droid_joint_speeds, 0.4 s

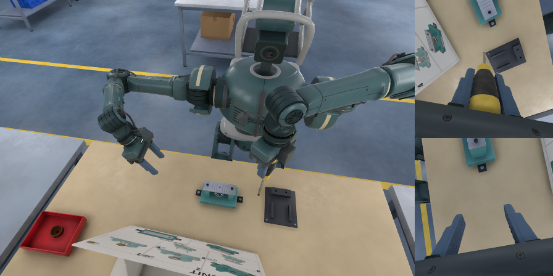R joints 98 93 -85 120 -57 87 119, 322 -317 144, 0 50 -87, 100 1 1, 60. L joints 143 14 -113 90 -39 87 115, 386 23 288, 0 1 -100, -78 62 1, 29. Torso joints 333. Base. Camera 758 -59 790, -66 -13 -74, -18 98 -1

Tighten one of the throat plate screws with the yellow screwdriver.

[0.00, 0.02, 0.00, -0.02, 0.02, 0.01, -0.01, 0.46, -0.13, -0.33, 0.21, 0.19, -0.05, -0.30, -0.32, 1.00, -0.002, 0.000, 0.000, 0.000]
